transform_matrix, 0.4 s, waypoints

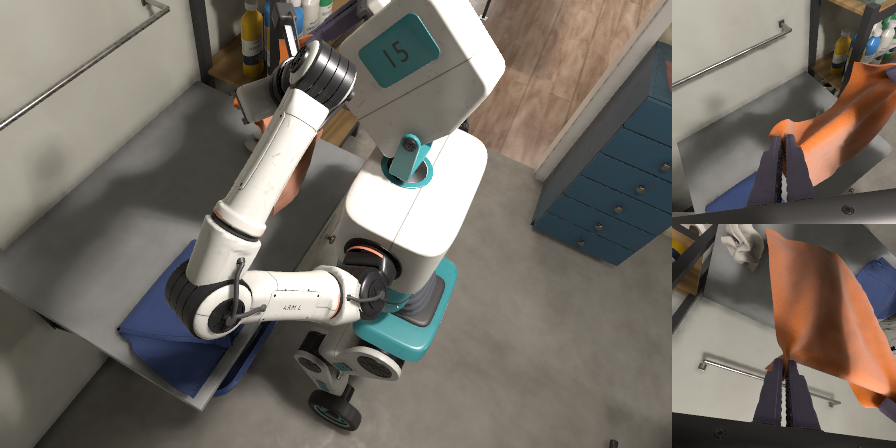R 332 -90 669, 63 29 -72, -42 91 0, 6. L 333 126 670, 61 -32 -73, -46 -89 0, 6. Base. Camera 3 602 1201, 16 -53 -83, -88 -45 12
right matrix: -0.657 -0.419 0.627 0.332 -0.304 0.908 0.288 -0.090 -0.690 -0.001 -0.724 0.669; gripper: 0.006
left matrix: 0.645 -0.462 0.608 0.333 -0.337 -0.887 -0.316 0.126 0.686 -0.001 -0.728 0.670; gripper: 0.006
base: 0.000 0.000 0.000

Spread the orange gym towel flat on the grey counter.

right matrix: -0.669 -0.435 0.602 0.324 -0.322 0.900 0.293 -0.090 -0.670 0.002 -0.743 0.670; gripper: 0.007
left matrix: 0.656 -0.476 0.586 0.325 -0.355 -0.880 -0.317 0.127 0.666 0.000 -0.746 0.671; gripper: 0.007
